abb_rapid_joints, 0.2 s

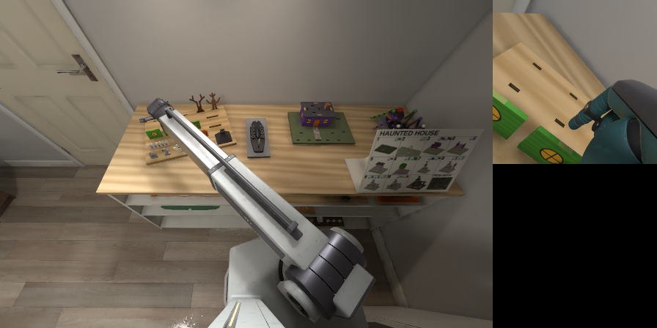R joints -43 86 298 -19 -53 32, 723 576 83, 0 0 -100, 96 30 0, 18, tips 21 22 122, 21 82 124, 6 29 74, -8 26 70, -17 29 63. Torso joints 613. Base. Head 0 57. Camera 24 173 799, 54 0 -84, 0 -100 0
MoveAbsJ [-42.6,86.4,298.4,-18.5,-53.4,32.2], vmax, fine, tool0;
g_MoveTo 17.9;
Set_thumb [21.2,22.5,122.1];
Set_index [20.9,81.9,123.6];
Set_middle [5.5,28.8,73.7];
Set_ring [-8.1,26.1,70.3];
Set_little [-17.4,28.8,63.1];
Set_torso [613.2];
Set_base [0.0,0.0,0.0];
Set_head [0.0,57.3];

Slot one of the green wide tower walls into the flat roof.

MoveAbsJ [-42.7,85.7,298.6,-18.7,-52.8,32.5], vmax, fine, tool0;
g_MoveTo 17.4;
Set_thumb [21.9,21.8,122.2];
Set_index [20.8,82.2,123.8];
Set_middle [5.5,28.8,73.6];
Set_ring [-8.4,25.6,68.5];
Set_little [-16.7,29.5,64.4];
Set_base [0.0,0.1,0.0];
